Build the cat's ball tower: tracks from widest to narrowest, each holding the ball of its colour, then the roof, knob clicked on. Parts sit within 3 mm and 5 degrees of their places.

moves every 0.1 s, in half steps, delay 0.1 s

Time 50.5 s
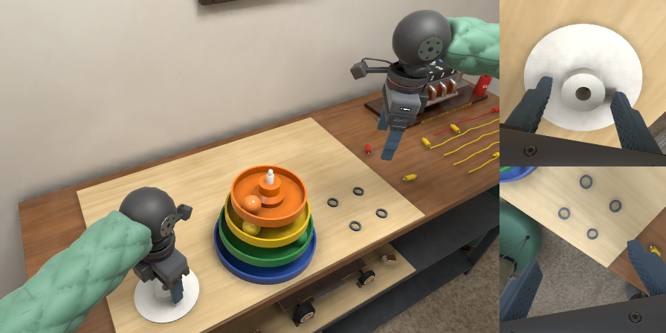C542 R576611399500600500518500598090e700576393 L467664345500600499576500435062e414605230

hold
hold
L499496497502500501470
L499498497
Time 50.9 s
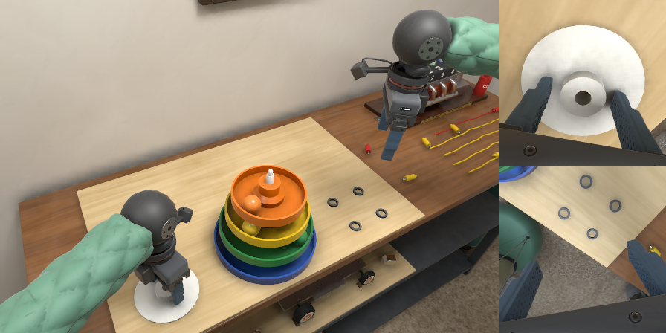C542 R576611399500600500518500598090e700577393 L467665345500600500576500435056e414605230

hold
hold
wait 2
L501482498500500500490
Re493488502 L501462498e503482508
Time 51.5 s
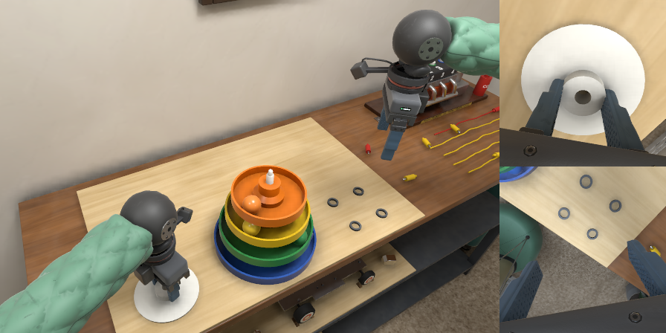C542 R576611399500600500518500598090e700576393 L467664345500600500576500435040e414605230

L503430499e505462510
L508406501
L515394506
L521392512
